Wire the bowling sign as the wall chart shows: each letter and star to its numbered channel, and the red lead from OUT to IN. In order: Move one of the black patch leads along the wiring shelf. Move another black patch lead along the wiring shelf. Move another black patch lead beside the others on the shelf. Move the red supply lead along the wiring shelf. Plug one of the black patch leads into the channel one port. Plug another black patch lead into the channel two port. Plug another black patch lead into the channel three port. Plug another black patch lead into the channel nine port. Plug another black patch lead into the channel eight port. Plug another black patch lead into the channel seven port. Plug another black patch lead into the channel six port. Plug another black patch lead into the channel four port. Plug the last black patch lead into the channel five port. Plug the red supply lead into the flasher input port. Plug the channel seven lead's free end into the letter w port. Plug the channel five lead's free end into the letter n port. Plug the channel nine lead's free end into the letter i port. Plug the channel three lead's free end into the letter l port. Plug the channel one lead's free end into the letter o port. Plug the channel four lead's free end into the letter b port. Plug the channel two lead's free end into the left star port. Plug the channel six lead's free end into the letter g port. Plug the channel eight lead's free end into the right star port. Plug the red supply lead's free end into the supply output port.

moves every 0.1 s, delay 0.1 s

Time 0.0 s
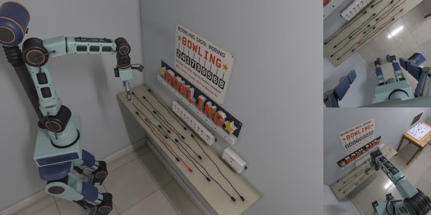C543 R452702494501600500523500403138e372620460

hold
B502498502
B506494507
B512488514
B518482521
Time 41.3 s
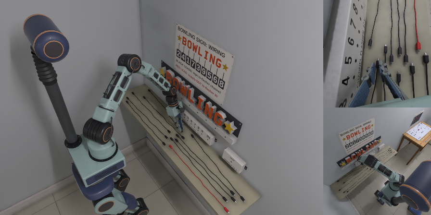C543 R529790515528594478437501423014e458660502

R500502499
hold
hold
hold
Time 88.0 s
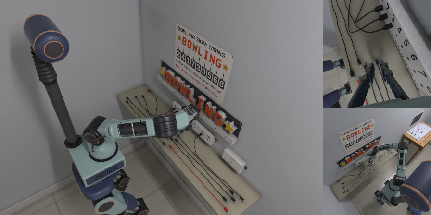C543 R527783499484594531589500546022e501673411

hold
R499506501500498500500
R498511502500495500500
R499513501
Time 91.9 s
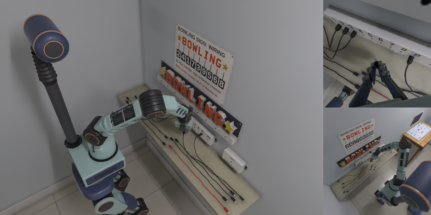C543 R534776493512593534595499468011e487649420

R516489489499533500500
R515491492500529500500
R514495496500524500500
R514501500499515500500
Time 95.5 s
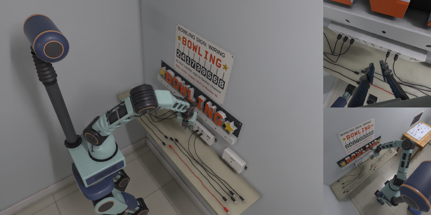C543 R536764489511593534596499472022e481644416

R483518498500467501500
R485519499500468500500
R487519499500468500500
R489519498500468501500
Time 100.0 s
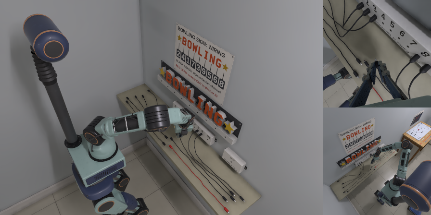C543 R527780491498594535600500508011e492658410

R510485504500530500500
R510486504500529500500
R512488504500530500500
R512491504499530500500
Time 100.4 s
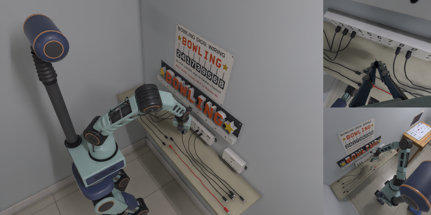C543 R532774492514593533593500463011e484645422

R512492505499529500500
R511495505500526499500
R511499505500522499500
R511503506499515500500
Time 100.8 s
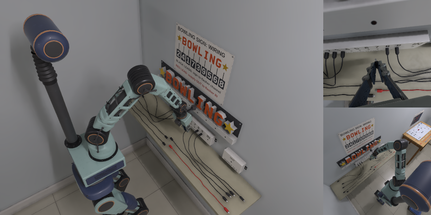C543 R537770495526593525569500427011e476638440

R510505506499508500500
R506504504
hold
hold
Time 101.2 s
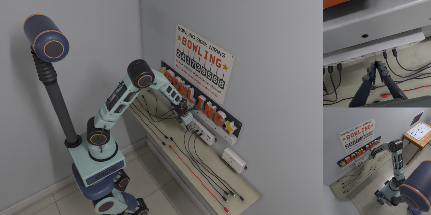C543 R541772497530593520557500418011e476639449

R500500500500500500500
R501500500500501500500
R504500502
R506499505500502500500
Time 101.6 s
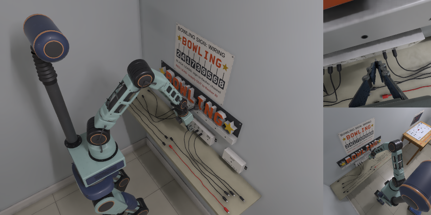C543 R542772497530593520556499417011e476639450

R507499505
R507500504
R507500504
R507500505
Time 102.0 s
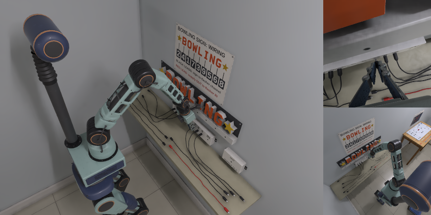C543 R544771499530593519555500417011e477640451

R508500506
R510500507501500499500
R509500506
hold
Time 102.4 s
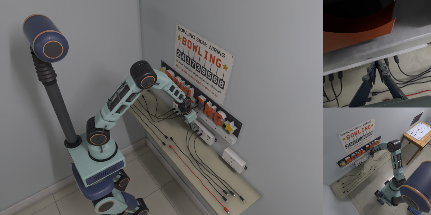C543 R546771500529594519555500416011e479641451

hold
R503500503501500499515
R501500501501500499511
R500500501
R499498500
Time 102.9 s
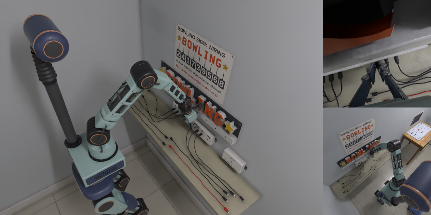C543 R546771500530594519555500416018e479641451

R497490499
R494481496500498500500
R490478495500489500500
R487481494500480500500
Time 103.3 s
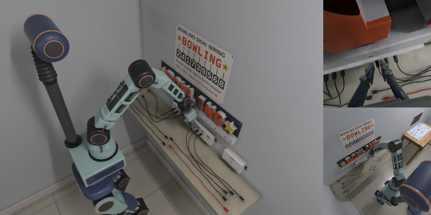C543 R545767500530593520556500417022e476639449

R482488492500473500500
R478494492501469500500e506505451
R477502493501468501500e511512452
R477508493500468501500e514517457
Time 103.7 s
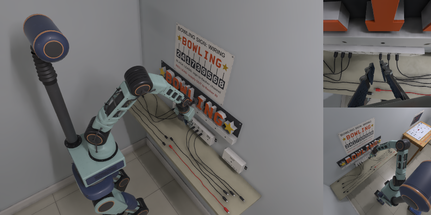C543 R537762497521593529582499443022e475637432

R477513493500468501500e517521462
R478515494501468500500
R480517495501468500500
R483518495500469501500
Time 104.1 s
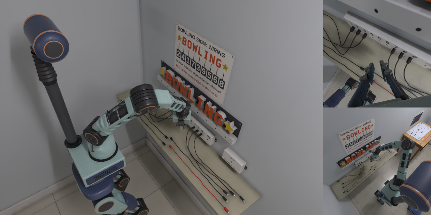C543 R527766493505593535599499489022e482645415

R485519495500469501500
R486519496500469500500
R490517497500473500500
R492516498500478500500
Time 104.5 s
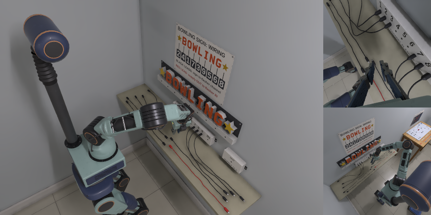C543 R519775491486593533592500540022e492661407

R494518498500486500500
R495518499499493500500
R497511500
hold
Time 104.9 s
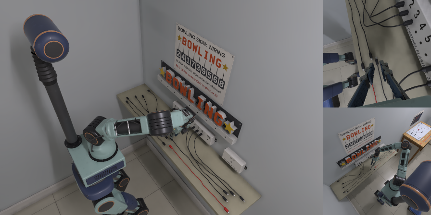C543 R517782490480594529583500556022e496666407

R500500499
hold
R500501500500499500504
R500505502500494500500
